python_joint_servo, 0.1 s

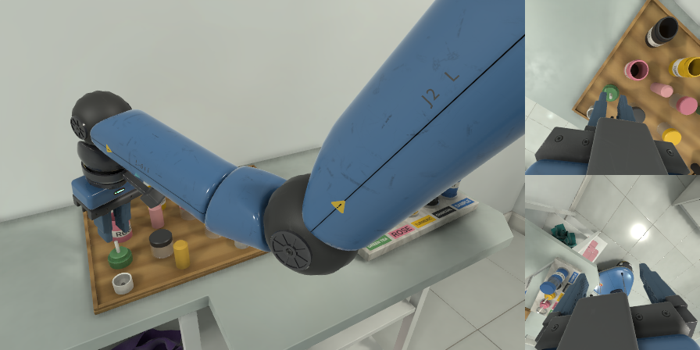R joints 0 38 77 0 -115 10, 637 -213 205, 0 0 -100, -17 -99 0, 94. L joints 61 22 81 1 -89 -4, 347 690 87, 13 21 -97, 84 -54 0, 22. Torso joints 764. Base. Camera -103 397 475, 86 6 -51, 8 -100 1
right.servo_j([-0.004, 0.667, 1.346, 0.000, -2.011, 0.175])
right.gripper.move(0.094)
left.servo_j([1.065, 0.388, 1.415, 0.016, -1.552, -0.063])
left.gripper.move(0.022)
torso.move(0.764)
base.move(0.000, 0.000, 0.000)

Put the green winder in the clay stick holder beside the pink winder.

left.servo_j([1.067, 0.389, 1.385, 0.017, -1.523, -0.066])
